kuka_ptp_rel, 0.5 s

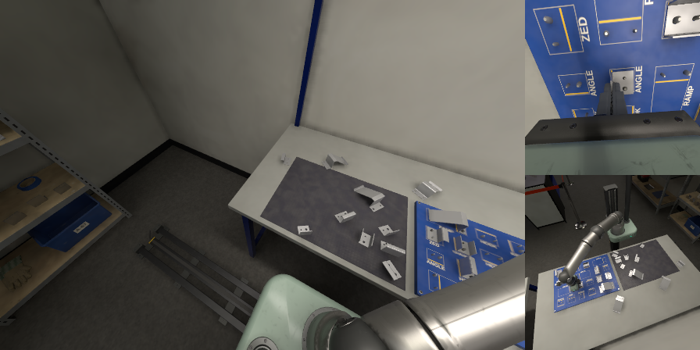R joints 42 66 -14 40 13 75 40, 535 -520 48, 0 0 -100, -100 1 0, 1. Torso joints 507. Base. Camera 0 186 661, 56 30 -77, 47 -88 0

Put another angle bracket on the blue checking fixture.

PTP_REL {A1 0.04, A2 0.33, A3 0.04, A4 0.21, A5 0.04, A6 -0.54, A7 -0.08}
GRIP(0.2)
